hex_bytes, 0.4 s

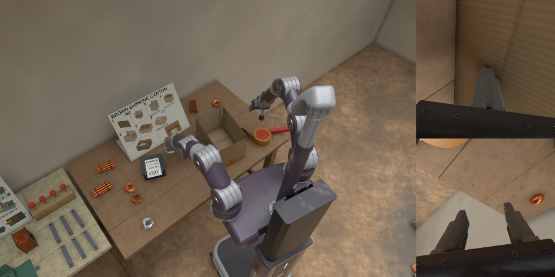R 272 1333 1274, -12 87 48, -99 -7 -12, 58. L -40 1405 1054, 74 57 35, 51 -82 26, 0. Base. Camera 1494, -1 78 62, 100 1 0

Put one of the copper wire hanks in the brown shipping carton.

81580A7FD7F482B846620800800800800800800FFF800800800
